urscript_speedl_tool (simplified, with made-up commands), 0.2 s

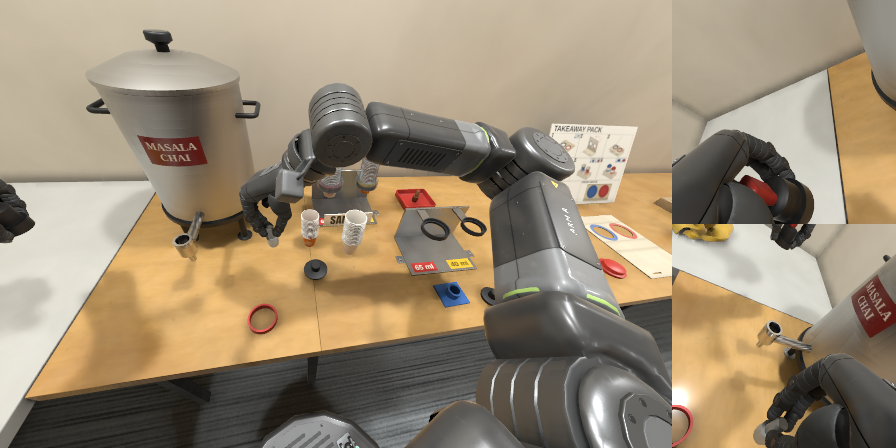R -90 299 283, 0 100 -1, -96 1 28, 5, tips 16 36 124, 24 56 125, 6 55 125, -10 43 56, -22 41 51. L -478 283 245, -1 100 0, 57 0 -82, 36, tips 14 -20 125, 23 -71 125, 6 -71 125, -10 -43 56, -22 -41 51. Head -32 36. Camera 497, 7 70 71, 100 -9 0

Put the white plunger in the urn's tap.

right: speedl(in_tool([0.069, 0.218, -0.056, -0.04, -0.02, 0.66]), a=5)
right: rq_move(255)
right: set_thumb([0.000, 0.000, 0.000])
right: set_index([0.000, 0.000, 0.000])
right: set_middle([0.000, 0.000, 0.000])
right: set_ring([0.000, 0.000, 0.000])
right: set_little([0.000, 0.000, 0.000])
left: speedl(in_tool([-0.003, -0.003, 0.002, 0.00, 0.00, 0.00]), a=5)
left: rq_move(200)
left: set_thumb([0.000, 0.000, 0.000])
left: set_index([0.000, 0.000, 0.000])
left: set_middle([0.000, 0.000, 0.000])
left: set_ring([0.000, 0.000, 0.000])
left: set_little([0.000, 0.000, 0.000])
set_head([0.00, 0.00])
